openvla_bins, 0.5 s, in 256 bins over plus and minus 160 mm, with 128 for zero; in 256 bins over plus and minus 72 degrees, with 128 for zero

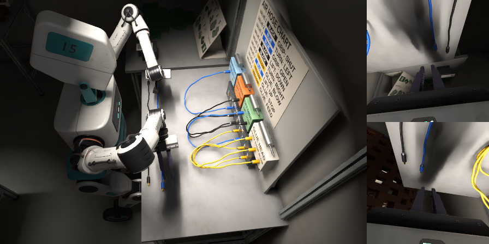R -64 228 978, 17 97 18, 98 -19 9, 22. L -126 -273 1332, 2 -17 98, -100 2 3, 22. Base. Camera 1037, 0 -58 -82

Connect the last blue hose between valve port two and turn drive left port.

105 152 160 127 131 137 44 103 151 161 128 121 122 44 128 128 128
